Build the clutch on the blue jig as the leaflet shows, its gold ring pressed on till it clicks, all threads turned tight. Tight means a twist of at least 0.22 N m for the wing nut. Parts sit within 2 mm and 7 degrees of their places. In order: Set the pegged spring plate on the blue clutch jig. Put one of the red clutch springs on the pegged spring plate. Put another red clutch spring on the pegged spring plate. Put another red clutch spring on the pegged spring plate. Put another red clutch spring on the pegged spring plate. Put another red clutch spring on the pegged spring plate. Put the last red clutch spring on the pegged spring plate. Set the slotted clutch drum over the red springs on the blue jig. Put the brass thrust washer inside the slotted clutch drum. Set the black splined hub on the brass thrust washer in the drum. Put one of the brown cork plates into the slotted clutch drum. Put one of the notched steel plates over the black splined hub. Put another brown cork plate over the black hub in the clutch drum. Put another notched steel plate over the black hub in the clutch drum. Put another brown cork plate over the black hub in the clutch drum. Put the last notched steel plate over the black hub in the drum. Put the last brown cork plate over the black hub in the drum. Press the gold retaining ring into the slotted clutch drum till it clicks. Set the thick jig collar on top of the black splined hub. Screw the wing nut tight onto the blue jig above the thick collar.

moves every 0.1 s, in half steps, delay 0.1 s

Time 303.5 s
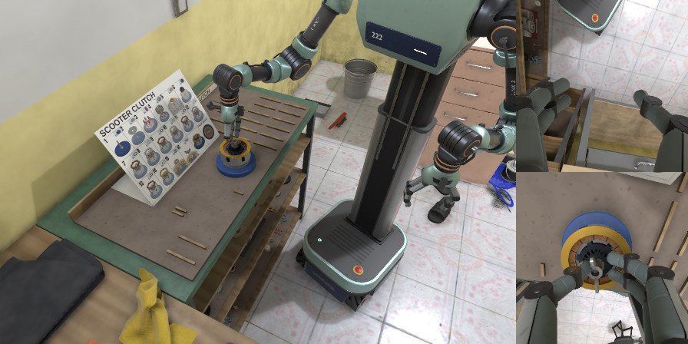C545 R473703494500600501518499598023t500477646i512517646m488517646e530661548 L617698411499600500596501473078t500548645i512453647m488453647e683663449

R483498550500460500500t500484499i500516501m500515500
R502500546500460500500t500487499
R520500538500462500500t500493499m500505500
R534498520500462500500
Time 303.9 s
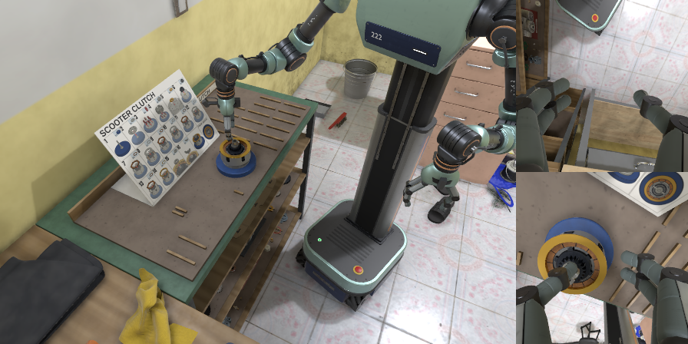C545 R473703504500600501489499599057t500458645i512532647m488532646e528658558 L617698411499600500596501473078t500548645i512453647m488453647e683663449

R540498500500460500500t500501500
R536498476500462498500t500503500
R524498458500462500500t500503501
R503498446500462500500t500502501
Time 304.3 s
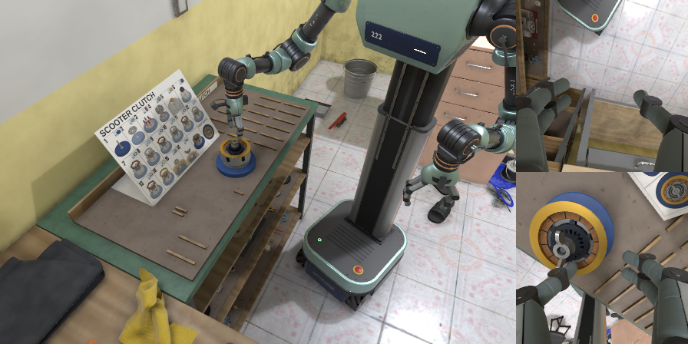C545 R479703500499600501461499592053t500462645i512532647m488533646e533661556 L617698411499600500596501473078t500548645i512453647m488453647e683663449

R483500446500460500500t500501501
R464498456500462500500
R450498471500462500500
R446498493498462500500
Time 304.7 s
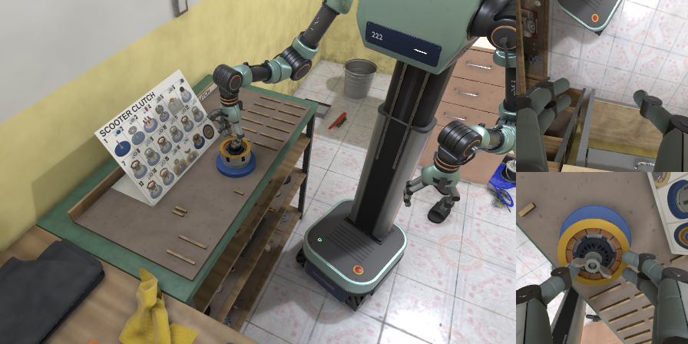C545 R472704491500600501436499577052t500463646i512532647m488533646e529661543 L617698411499600500596501473078t500548645i512453647m488453647e683663449

R452498513498464502500t500501500
R464498530500464502500t500502500
R482498540500462502500t500504500
R506498540500462500500
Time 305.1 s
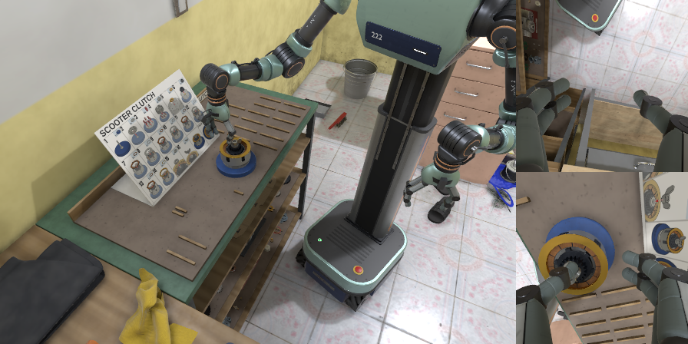C545 R464703495499600501417499555054t500462646i512532647m488533646e524658546 L617698411499600500596501473078t500548645i512453647m488453647e683663449

R526500532500464500500t500505500
R540500514500462500500
R546500493500462500500
R544498470500462500500t500499500
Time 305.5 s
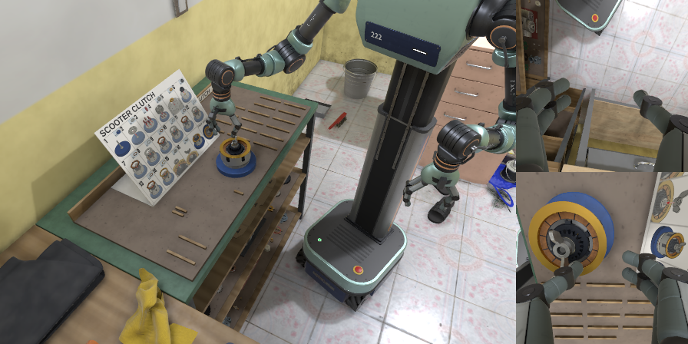C545 R470704498499600500405499530047t500468646i512532647m488533646e528659552 L617698411499600500596501473078t500548645i512453647m488453647e683663449

R533498452500462500500t500497500
R513498444500462500500t500496500
R493498442500462500500t500496500
R473498452500464500500t500497500
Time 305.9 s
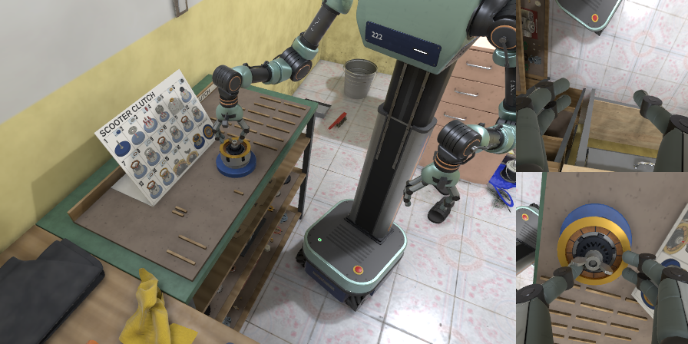C545 R473704487499600500400499501051t500465646i512532647m488533646e531662540 L617698411499600500596501473078t500548645i512453647m488453647e683663449

R460498466500462500500t500498500
R456498488500462500500
R460498510498462500500t500502500
R472498528498462502500t500504499
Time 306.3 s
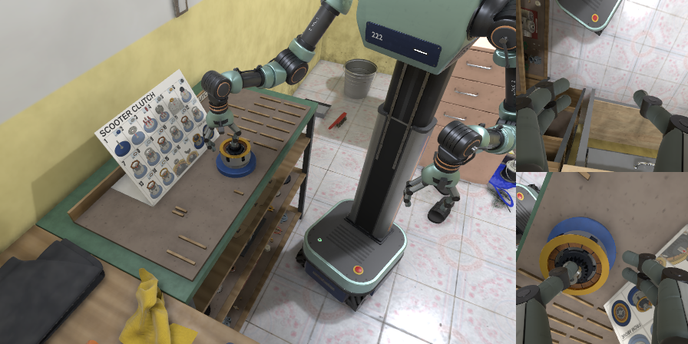C545 R465704483500600500404500473055t500461646i512532647m488533646e525658534 L617698411499600500596501473078t500548645i512453647m488453647e683663449

R490500540500462502500
R516500542500462500500t500504499
R536500534500462500500
R552500517500462500500
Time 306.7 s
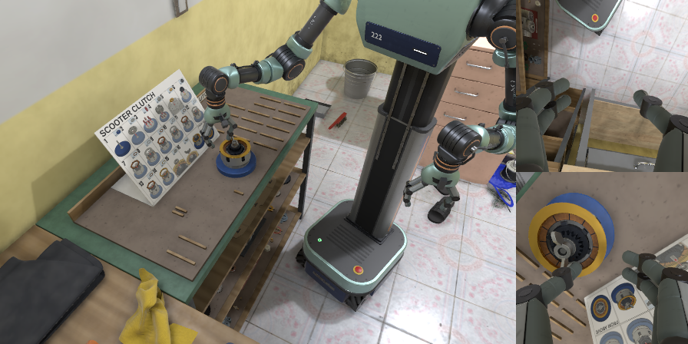C545 R466704490499600499415499447048t500468644i512532647m488533646e526659542 L617698411499600500596501473078t500548645i512453647m488453647e683663449

R556500497500462500500t500498501
R552500475500462500500t500497501
R542498456500462500500t500497501
R525498446500462500500t500497501
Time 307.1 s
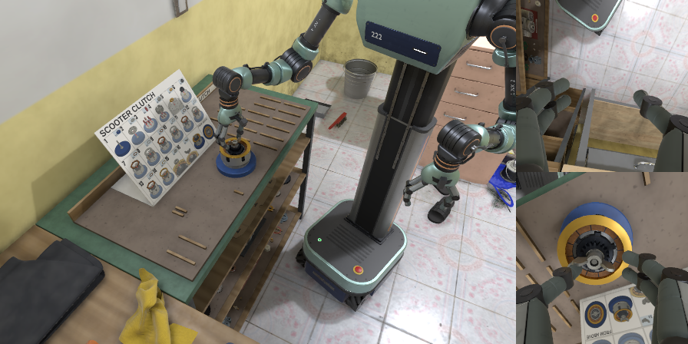C545 R477704486499600499434499425050t500465645i512532647m488533646e534663540 L617698411499600500596501473078t500548645i512453647m488453647e683663449

R505498446500462500500
R484498458500464500500
R470498472500464500500
R464498494500462500500t500503500
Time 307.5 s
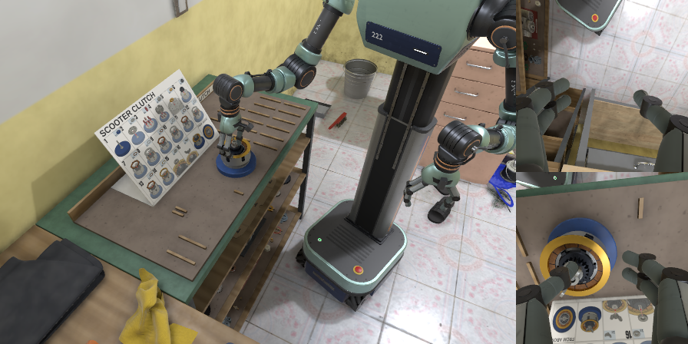C545 R474704477500600499458499409054t500461646i512532647m488533646e532661529 L617698411499600500596501473078t500548645i512453647m488453647e683663449

R464498516500462500500 L500498502
R478498536500464502500t500503500
R495500548498462502500
R519500552500460500500t500500499
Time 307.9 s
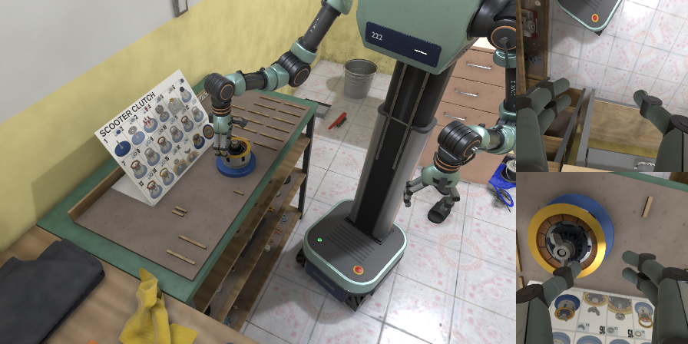C545 R470704481500600499485499401049t500467646i512532647m488533646e529660534 L617698411499600500596501473078t500548645i512453647m488453647e683663449

R539500546500462500500
R554500527500464500500t500497500
R562500507500462500500
R558498483500462500500t500497500
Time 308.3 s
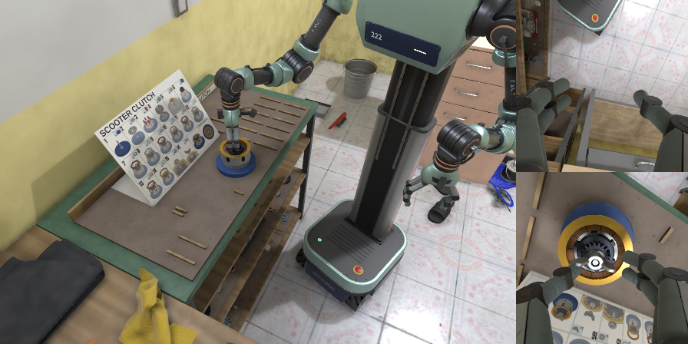C545 R480705487500600499514499401050t500465645i512532647m488533646e536664542 L617698411499600500596501473078t500548645i512453647m488453647e683663449

R546498470500462498500
R528498466500462498500
R514496472500462500500
R506488486500464500500t500503500
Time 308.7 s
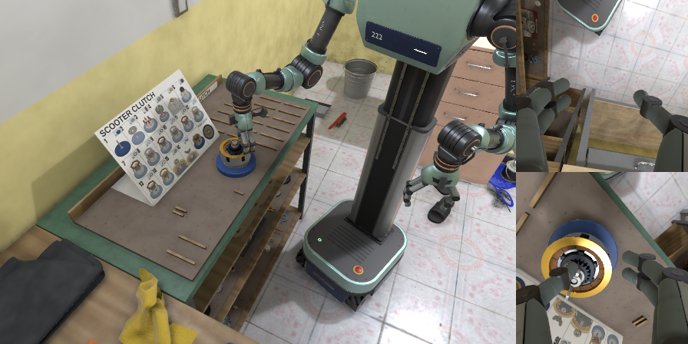C545 R486704481501600499542499409054t500462645i512532647m488533646e541666536 L617698411499600500596501473078t500548645i512453647m488453647e683663449

R504478498500464500500t500500501i500496500m500496500
R502474502500462500500t500499500i500488500m500489500
R498474504500462502500t500499500i500488500m500488500
R492484508500472500500t500503499i500499499m500501500
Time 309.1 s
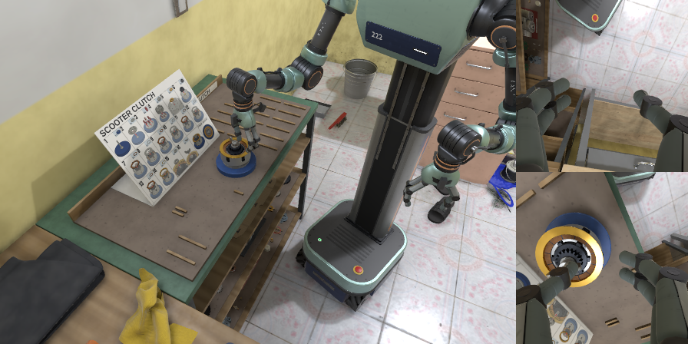C545 R487700481501600499566499425046t500461646i512524647m488525646e540665534 L617698411499600500596501473078t500548645i512453647m488453647e683663449

R486494514500480500500t500510499i500499499m500499500
R478498520500478500500t500503500i500497500m500497500
R474498524500474500500t500509500i500496500m500495500
R472498524500474500500t500511500i500496500m500495500
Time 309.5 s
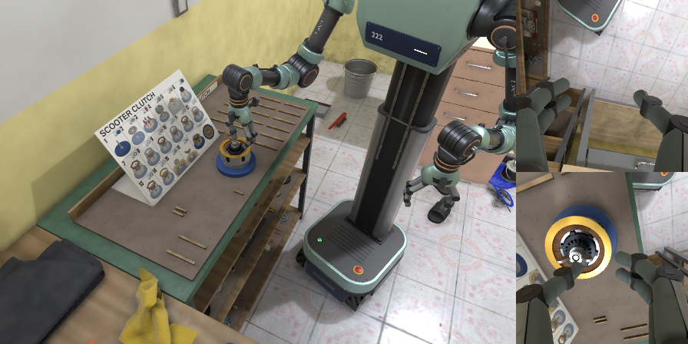C545 R482699484501600500578499438037t500468645i512521646m488522646e536664538 L617698411499600500596501473078t500548645i512453647m488453647e683663449

R470496524500474500500t500512500i500498500
R476496520500478500500t500503499i500495499m500496499
R484498516500484500500t500502500i500499500m500499500
R492498508500492500500t500503500i500498500m500498500
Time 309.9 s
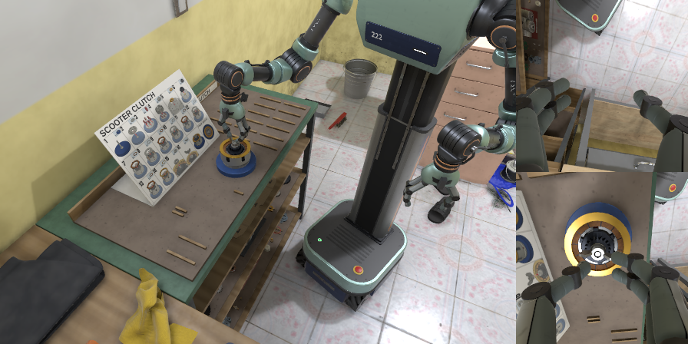C545 R477699488501600500587499452024t500477645i512518646m488519646e531662542 L617698411499600500596501473078t500548645i512453647m488453647e683663449

R498498504t500508498i500496499m500495499
Rt500501500i500501500m500499500
Rt500499501m500502501
Ri500503501
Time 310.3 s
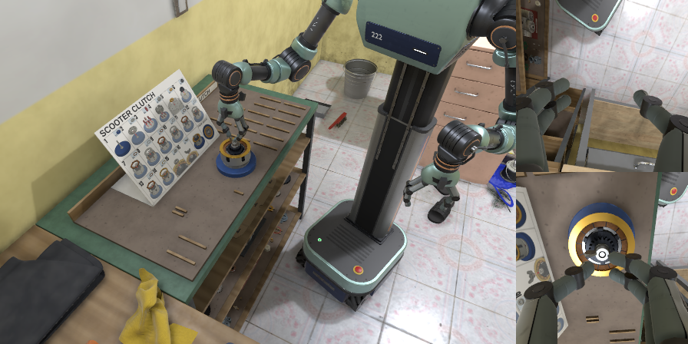C545 R476699489501600500588499453020t500481645i512518646m488517646e530661542 L617698411499600500596501473078t500548645i512453647m488453647e683663449

R504502500500494502500
R504508498500490502500m500501500
R504516498
R502520500
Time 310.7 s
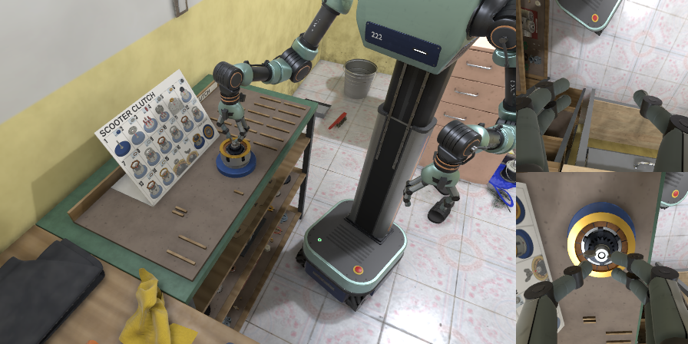C545 R476701488501600500590499457023t500479646i512519647m488519647e532662542 L617698411499600500596501473078t500548645i512453647m488453647e683663449

R502516502
R502512502
hold
hold
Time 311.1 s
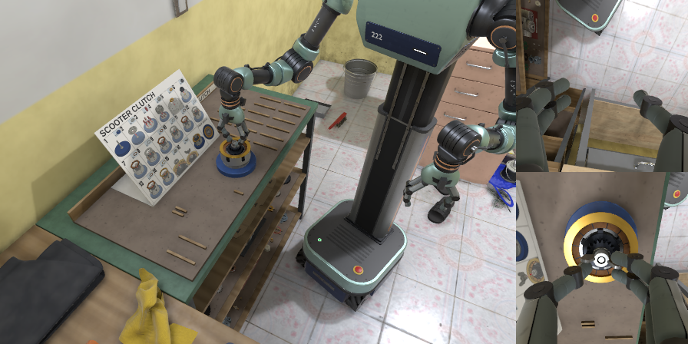C545 R476704488501600500590499456023t500479646i512519647m488519647e533662542 L617698411499600500596501473078t500548645i512453647m488453647e683663449

hold
R500498502500534500500
R498498504500566500500
R498498504500578500500
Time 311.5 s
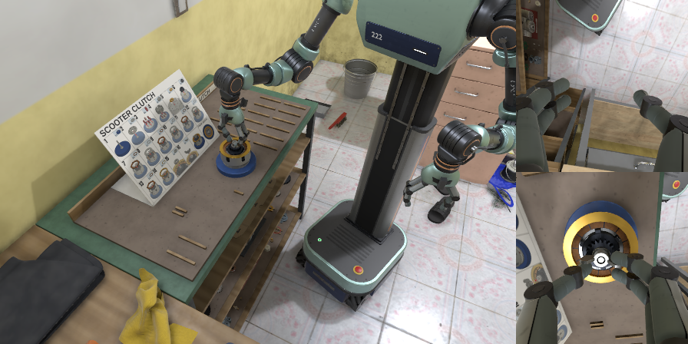C545 R476704489501600500577499436023t500479646i512519647m488519647e532662542 L617698411499600500596501473078t500548645i512453647m488453647e683663449

R500498506498580500500
R500498506498582500500
R500498506500580500500
R502500506500580500500
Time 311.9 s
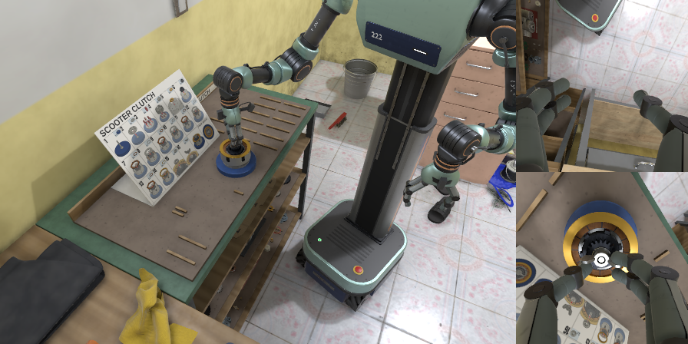C545 R475704489500600499526499404023t500479646i512519647m488519647e532662543 L617698411499600500596501473078t500548645i512453647m488453647e683663449

R502500506500580500500
R502498506500582500500
R504498506500580500500
R504498506500580500500
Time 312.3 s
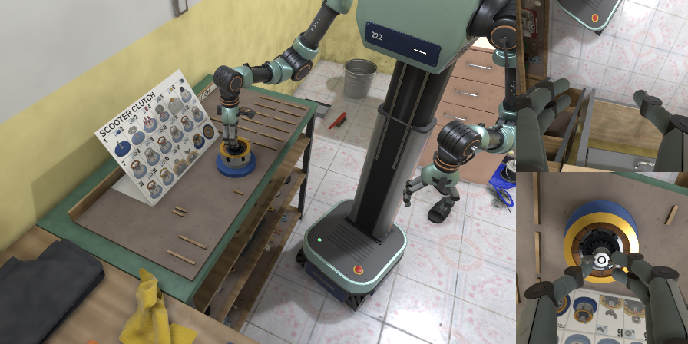C545 R476704490500600499467499406023t500480646i512520647m488519647e532662545 L617698411499600500596501473078t500548645i512453647m488453647e683663449

R504498504500580500500
R504498504500580500500t500499500
R506498504500580500500
R506498504500582500500
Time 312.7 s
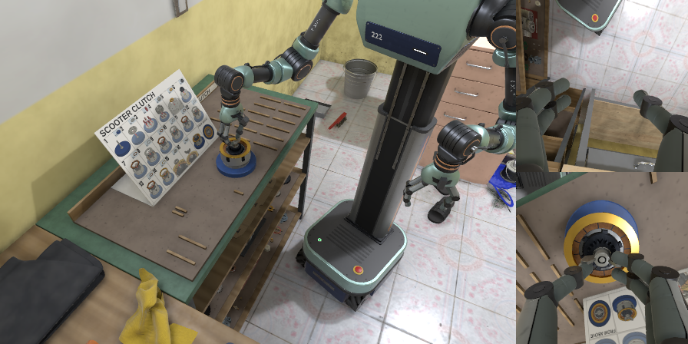C545 R476704491499600500419499441023t500480645i512520647m488519647e533662545 L617698411499600500596501473078t500548645i512453647m488453647e683663449

R506498502500578500500
R504498502500560500500
R504498502500538500500
R504498502500530500500
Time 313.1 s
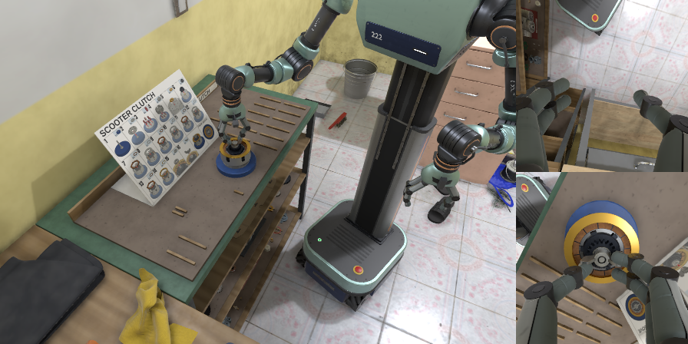C545 R477704491499600500402499481023t500480645i512520647m488519647e533662545 L617698411499600500596501473078t500548645i512453647m488453647e683663449

R504498502500528500500
R502498502500492500500
R500498502500480500500
Rt500499500
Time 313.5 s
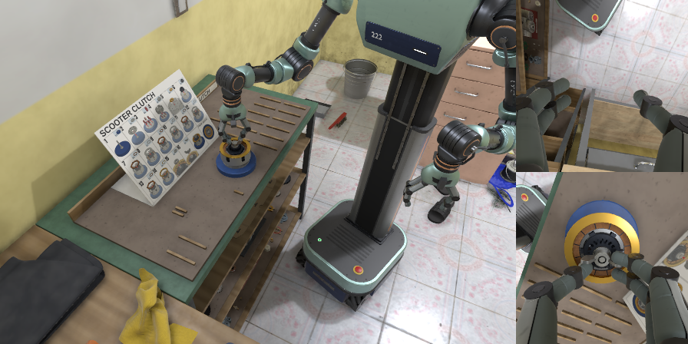C545 R477704491499600500401499483023t500479645i512520647m488519647e533663546 L617698411499600500596501473078t500548645i512453647m488453647e683663449

hold
R502498500
R502498500500508500500t500501500
R504498502500528500500
R504498502500538500500
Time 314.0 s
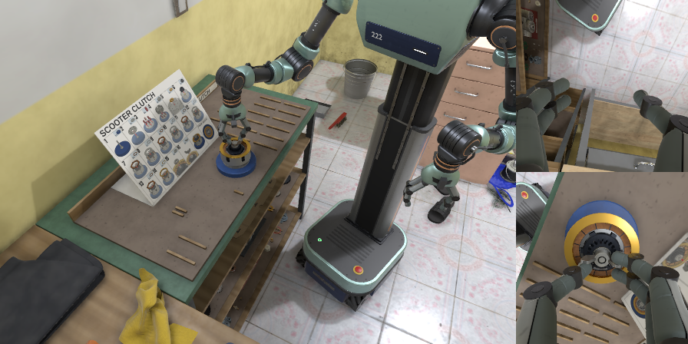C545 R477704491499600500401500488024t500479645i512520647m488519647e533663545 L617698411499600500596501473078t500548645i512453647m488453647e683663449

R502498502500524500500
Ri500499499
hold
hold
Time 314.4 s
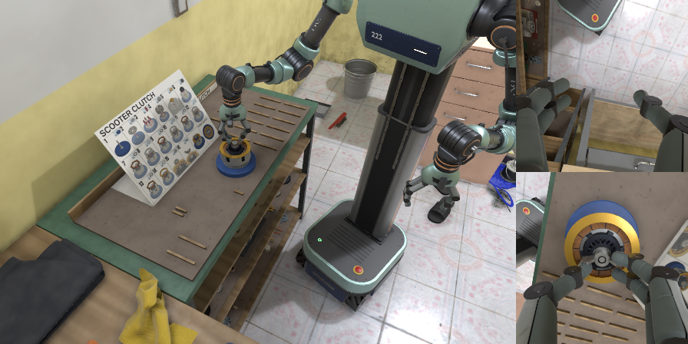C545 R477704491500600500400500502023t500479646i512520647m488519647e533663545 L617698411499600500596501473078t500548645i512453647m488453647e683663449

R502498502500520500500
R504498502500540502500
R504498502500546502500i500499500
R504498502500542500500
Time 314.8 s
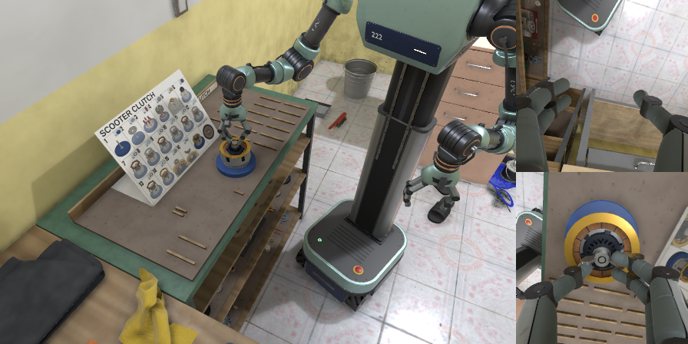C545 R477704491499600500402499519023t500479646i512520646m488519647e533663545 L617698411499600500596501473078t500548645i512453647m488453647e683663449

R502498502500528500500
R502498502
hold
hold
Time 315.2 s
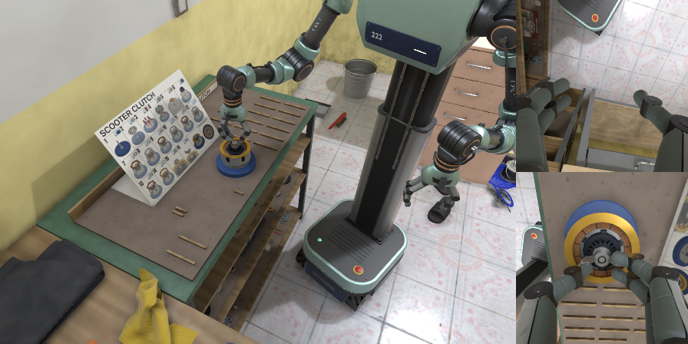C545 R478704491499600500406499534023t500479646i512520647m488519647e534663545 L617698411499600500596501473078t500548645i512453647m488453647e683663449

R502498502500492500500
R500496502500482500500
R500490502500486500500
R502480502i500498500
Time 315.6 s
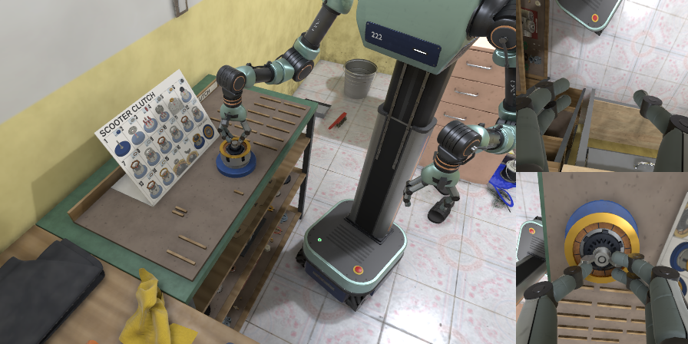C545 R477704491499600500403499526023t500479646i512520647m488519647e533663545 L617698411499600500596501473078t500548645i512453647m488453647e683663449

R502470502
R504466504t500497500i500503500m500504500
R516476514t500488500i500513500m500513500
R528486528t500482500i500519500m500518500
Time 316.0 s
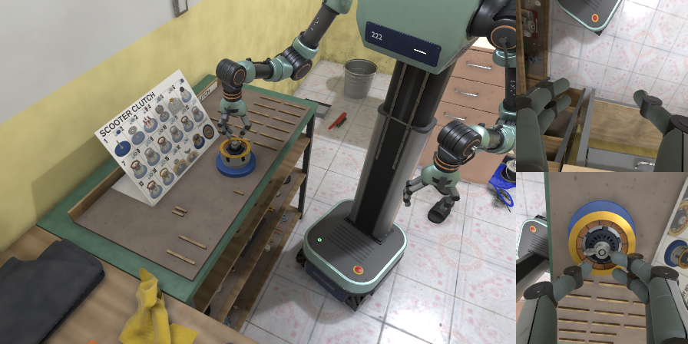C545 R479698492499600500403499526030t500476646i512523647m488523647e532662547 L617698411499600500596501473078t500548645i512453647m488453647e683663449

R544496546
R553500557
R561504565
R565506571
